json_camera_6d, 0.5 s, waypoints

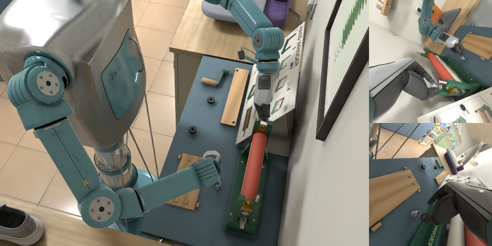R 98 165 1206, 26 60 76, 10 -80 59, 18, tips 15 24 125, 15 70 125, 6 44 74. L 244 -26 1136, 28 64 72, 27 -77 58, 6, tips 16 -32 124, 15 -61 125, 6 -44 66. Base. Camera 1145, 0 -60 -80
{"right": {"position": [0.098, 0.165, 1.206], "rotation": [-0.961, 0.074, 0.267, 0.103, -0.799, 0.593], "gripper": 0.018, "thumb": [0.015, 0.024, 0.125], "index": [0.015, 0.070, 0.125], "middle": [0.006, 0.044, 0.074]}, "left": {"position": [0.244, -0.026, 1.136], "rotation": [-0.923, -0.033, 0.384, 0.269, -0.769, 0.580], "gripper": 0.006, "thumb": [0.016, -0.032, 0.124], "index": [0.015, -0.061, 0.125], "middle": [0.006, -0.044, 0.066]}, "base": [0.000, 0.000, 0.000]}

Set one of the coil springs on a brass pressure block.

{"right": {"position": [0.098, 0.165, 1.206], "rotation": [-0.961, 0.074, 0.267, 0.103, -0.799, 0.592], "gripper": 0.018, "thumb": [0.015, 0.023, 0.124], "index": [0.015, 0.070, 0.125], "middle": [0.007, 0.044, 0.074]}, "left": {"position": [0.243, -0.008, 1.162], "rotation": [-0.922, -0.032, 0.385, 0.269, -0.769, 0.580], "gripper": 0.000, "thumb": [0.016, -0.036, 0.123], "index": [0.016, -0.056, 0.124], "middle": [0.006, -0.044, 0.066]}, "base": [0.000, 0.000, 0.000]}
